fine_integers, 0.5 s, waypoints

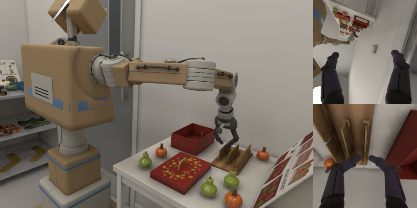R 409 -566 68, 34 2 -94, -4 100 0, 18, tips 0 -18 146, 0 17 147. L 333 263 366, 23 -91 -35, 91 32 -26, 126, tips 0 75 146, 0 -74 147. Base. Camera -451 -858 450, 75 61 -25, 64 -77 5
40926,-56562,6843,-492,27913,145,1802,0,-1781,14599,0,1681,14657,33294,26305,36647,10403,18009,-10416,12610,0,7457,14601,0,-7409,14653,0,0,0

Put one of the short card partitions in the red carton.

40895,-56546,4889,-499,27878,143,0,0,-766,14600,0,707,14663,33282,26320,36648,10403,17995,-10412,12610,0,7458,14600,0,-7410,14652,-4,-4,-2
